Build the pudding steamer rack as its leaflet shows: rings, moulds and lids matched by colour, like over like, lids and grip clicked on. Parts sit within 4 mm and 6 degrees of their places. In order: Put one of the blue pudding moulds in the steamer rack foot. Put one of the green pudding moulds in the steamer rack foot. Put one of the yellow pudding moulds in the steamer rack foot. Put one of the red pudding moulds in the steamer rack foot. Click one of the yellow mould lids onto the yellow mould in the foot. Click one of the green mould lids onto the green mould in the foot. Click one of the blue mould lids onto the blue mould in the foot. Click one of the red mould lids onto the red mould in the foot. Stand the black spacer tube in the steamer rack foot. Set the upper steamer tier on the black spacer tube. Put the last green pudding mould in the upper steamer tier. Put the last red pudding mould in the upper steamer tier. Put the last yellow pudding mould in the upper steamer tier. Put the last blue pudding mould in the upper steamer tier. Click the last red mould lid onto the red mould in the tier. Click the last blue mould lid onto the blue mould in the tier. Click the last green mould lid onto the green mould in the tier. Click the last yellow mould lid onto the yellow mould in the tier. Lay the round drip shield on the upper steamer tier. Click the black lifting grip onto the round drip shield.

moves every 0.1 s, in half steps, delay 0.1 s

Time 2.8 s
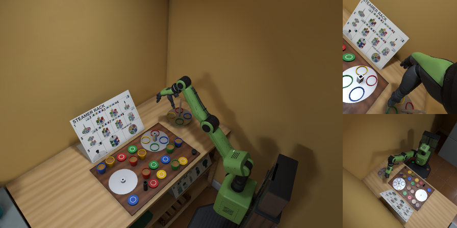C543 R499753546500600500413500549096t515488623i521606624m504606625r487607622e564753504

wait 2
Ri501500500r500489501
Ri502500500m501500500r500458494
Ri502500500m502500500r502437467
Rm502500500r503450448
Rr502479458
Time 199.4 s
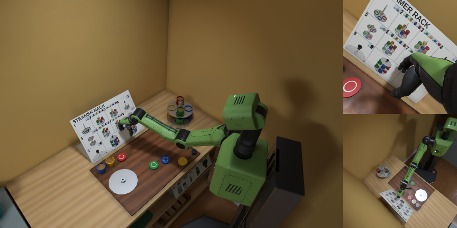C543 R437786511501600500418500558062t515508625i524585625m506585626r490540566e525750472

R446516401501468502500
R449516399501470502500
R453518398500470500500
R458516397500470500500
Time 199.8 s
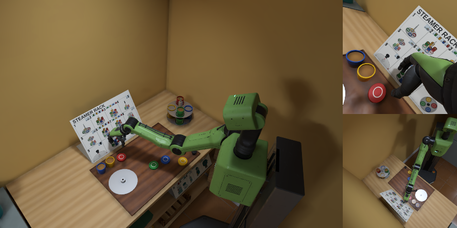C543 R426789490500600500407500537063t515508625i524586625m507586626r490540566e519750461

R464516403500472500500
R474512423498480501500
R483508446498486501500
R492502471
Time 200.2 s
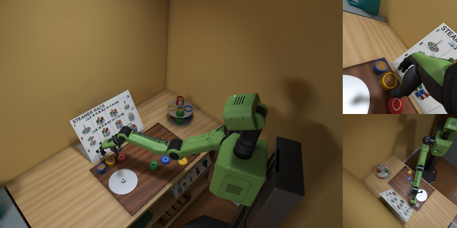C543 R420792472500600500402500520063t515508625i524586625m507586626r490540566e515748452

hold
R500500500500500500500
hold
hold
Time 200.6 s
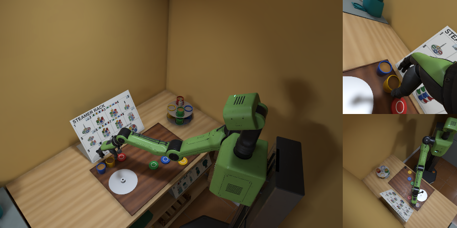C543 R419793470500600500402500518063t515508625i524586625m507586626r490540566e514748450

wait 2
R500514500
R500528500
R500538500
R501540502
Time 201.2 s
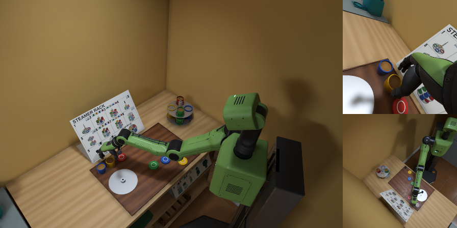C543 R419795470500600500402500518063t515508625i524586625m507586626r490540566e514748450

R503534500500502500500
R502524499
R500512500
R500504500
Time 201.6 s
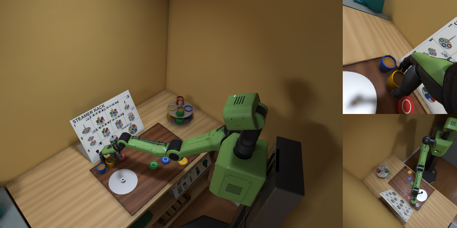C543 R419802470500600500402500519063t515508625i524586625m507586626r490540566e514748451

hold
Rt500503500i500496500m500496500
Rt500511500i500488500m500488500
Ri500488500m500488500
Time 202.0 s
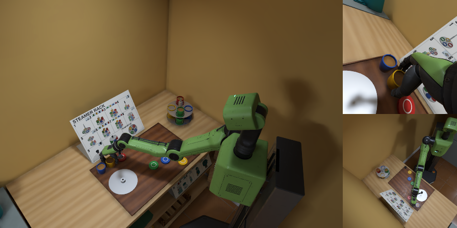C543 R419803470500600500402500519060t515509625i524584625m507584626r490540566e514748451

Rt500511500i500490500m500494500
Rt500502500i500499500m500498499
Rt501511498i499496499m499495498r500500498
Rt501519496i499492498m499490497r500500497
Rt501522496i499490498m499489497
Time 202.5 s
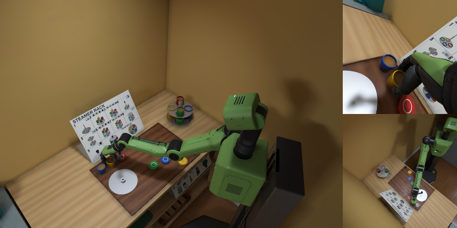C543 R419803470500600500402500519047t515515625i524577626m507577626r490540566e514748451

Rt501522496i499488498m500487497r500500497
Ri499488498r500500497
hold
Rt501523495m500488497r500500497
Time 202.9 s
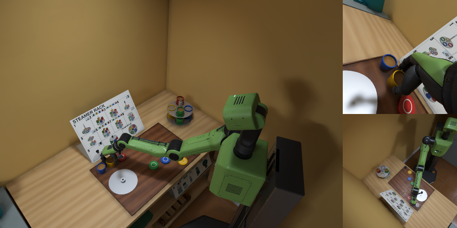C543 R419803470500600500402500519045t515516624i524575625m506576625r490541561e514748451

hold
R500496500
R500480500t501522496r500501498
R498460501
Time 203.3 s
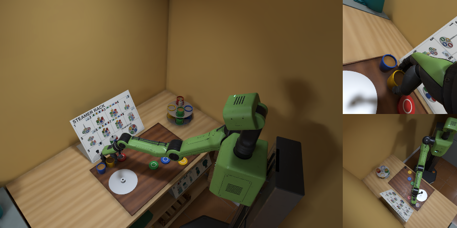C543 R419803470500600500402500519045t515516624i524575625m506576626r490541559e514748451

R502438506
R506426518500504500500r500501498
R516442553500514500500
R525468588500524500500
